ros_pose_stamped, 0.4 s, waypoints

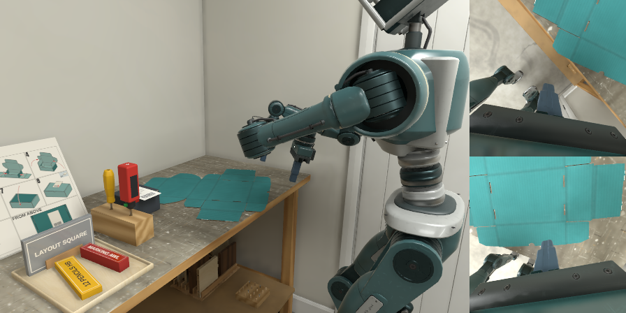R 553 -190 125, 18 14 -98, 57 -82 -1, 0. L 346 -29 124, 18 13 -97, 57 -82 0, 0. Base. Camera -115 1004 507, 54 -80 -27, -83 -56 0
right_pose: {position: {x: 0.5534, y: -0.1903, z: 0.1245}, orientation: {x: -0.949, y: -0.295, z: -0.104, w: 0.039}}
right_gripper: {position: 0.0000}
left_pose: {position: {x: 0.3460, y: -0.0294, z: 0.1243}, orientation: {x: -0.949, y: -0.296, z: -0.107, w: 0.033}}
left_gripper: {position: 0.0000}
base: {forward: 0.0000, left: 0.0000, turn_left: 0.000}

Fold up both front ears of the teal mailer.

right_pose: {position: {x: 0.5542, y: -0.1894, z: 0.1241}, orientation: {x: -0.949, y: -0.295, z: -0.104, w: 0.038}}
left_pose: {position: {x: 0.3468, y: -0.0285, z: 0.1239}, orientation: {x: -0.948, y: -0.296, z: -0.108, w: 0.036}}
base: {forward: 0.0270, left: 0.0392, turn_left: -0.040}
